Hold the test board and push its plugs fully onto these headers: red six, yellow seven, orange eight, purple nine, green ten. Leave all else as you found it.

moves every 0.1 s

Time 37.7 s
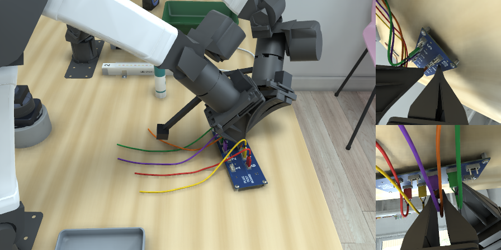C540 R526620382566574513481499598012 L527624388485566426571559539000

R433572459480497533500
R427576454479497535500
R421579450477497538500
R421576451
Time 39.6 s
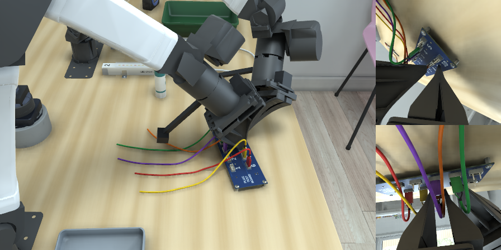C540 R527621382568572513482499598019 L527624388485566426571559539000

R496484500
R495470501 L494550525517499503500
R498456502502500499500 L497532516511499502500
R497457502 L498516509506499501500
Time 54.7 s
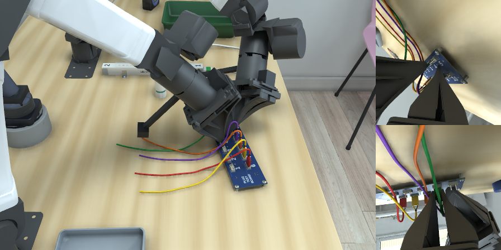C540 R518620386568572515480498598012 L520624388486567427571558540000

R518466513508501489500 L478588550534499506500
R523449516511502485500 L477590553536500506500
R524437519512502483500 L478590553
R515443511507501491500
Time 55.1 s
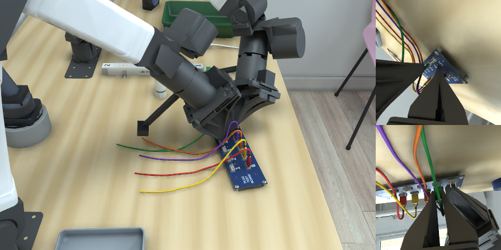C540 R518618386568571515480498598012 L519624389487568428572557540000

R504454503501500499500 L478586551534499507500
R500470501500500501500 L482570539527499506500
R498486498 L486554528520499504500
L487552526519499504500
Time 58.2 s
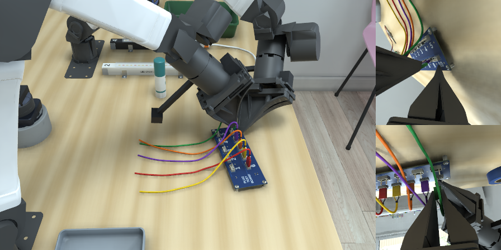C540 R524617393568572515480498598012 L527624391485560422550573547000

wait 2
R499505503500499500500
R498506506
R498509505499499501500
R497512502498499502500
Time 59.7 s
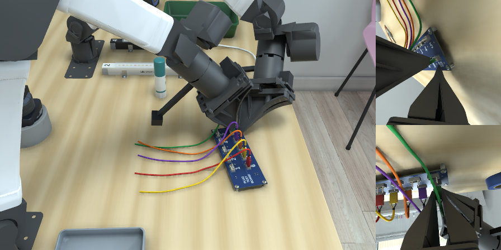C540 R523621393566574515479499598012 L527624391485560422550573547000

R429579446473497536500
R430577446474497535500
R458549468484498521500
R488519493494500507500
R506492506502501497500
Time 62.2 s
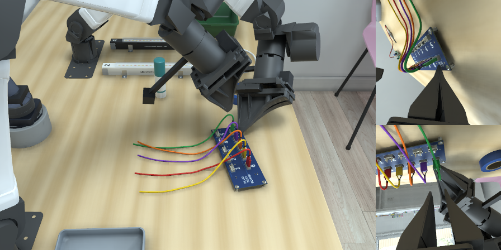C540 R520604392567573514480499598019 L527623391484559421549574546000

R483473489 L502480508
R481480487500500500500 L500467516
R481485486 L500456527499501497500
R482490486499500500531 L497450535498500496540
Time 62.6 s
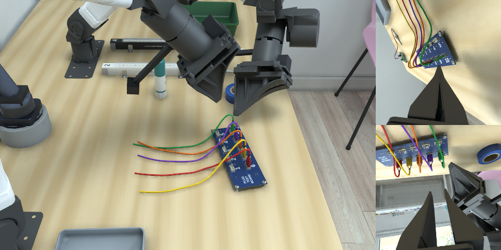C540 R514597388567573515480498598019 L525614398482560422548574546000

R484492488 L491451537498499497540
R485494489 L483457535498500498540
R488495492 L477467530499500499523
R490497493 L479477524
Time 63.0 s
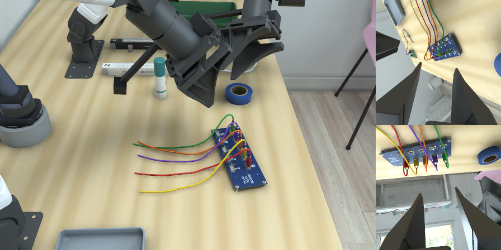C540 R509595385567573515479498598050 L520600411484560421550573546050

R493498495 L486484517
R495498496 L493490510499499500500
L496493505
L497494502
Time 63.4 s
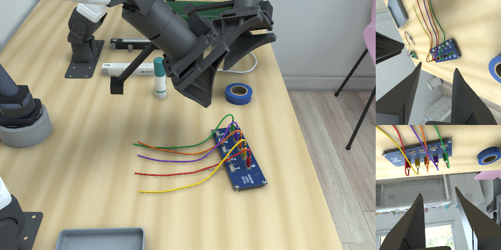C540 R508595385567573515479498598050 L517598415484560422549574547050

hold
hold
hold
hold
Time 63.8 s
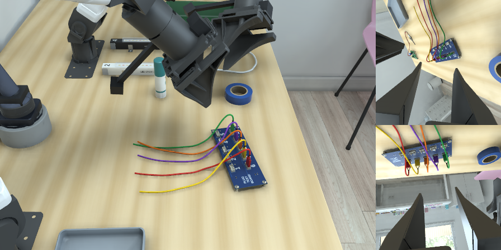C540 R508595385567573515479498598050 L517598415484560422549574547050

hold
hold
hold
hold
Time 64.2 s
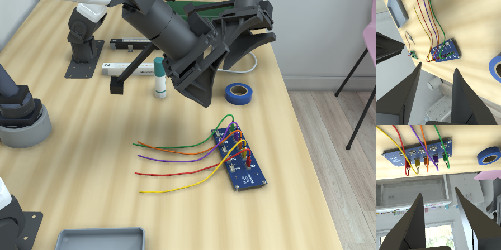C540 R508595385567573515479498598050 L517598415484560422549574547050

done
